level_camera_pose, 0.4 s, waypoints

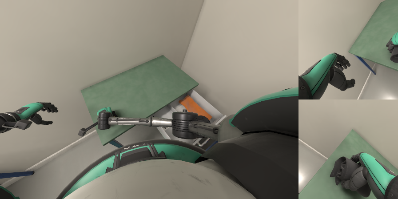R -263 601 229, -1 100 0, -59 0 81, 48, tips 15 13 125, 21 76 125, 4 77 125, -12 74 122, -27 76 109. L -481 465 196, -1 100 9, 7 9 -99, 44, tips 15 -17 124, 21 -76 125, 4 -77 125, -12 -77 122, -28 -79 109. Base. Head -14 56. Camera 1415, 0 84 54, 100 -1 0
R434650307499600500441500581048t500500500i500500500m500500500r500500500l500500500 L380616299499600509507509401044t500500500i500500500m500500500r500500500l500500500 B500500500 E500500

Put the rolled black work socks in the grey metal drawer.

R435651307499600500441500581020t501518497i500489498m500492499r500493500l500493500 Li500499500 E501500
